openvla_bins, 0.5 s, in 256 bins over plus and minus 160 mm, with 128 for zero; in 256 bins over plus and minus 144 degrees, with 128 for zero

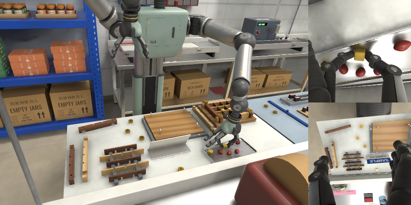R -107 -218 926, -9 78 62, 95 -12 29, 126, tips 0 -75 145, 23 74 147, 0 74 147, -23 74 147. L 356 210 1041, -9 86 50, 100 8 5, 18, tips 0 19 145, 23 -95 136, 0 -17 147, -23 -95 136. Base. Camera 713, 4 -86 -50

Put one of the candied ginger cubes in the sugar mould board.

128 128 128 128 128 128 255 128 128 128 128 128 128 128 128 128 128 128 128 123 107 120 128 129 129 6 128 128 128 128 130 130 128 128 128 128 130 130 128 128 128
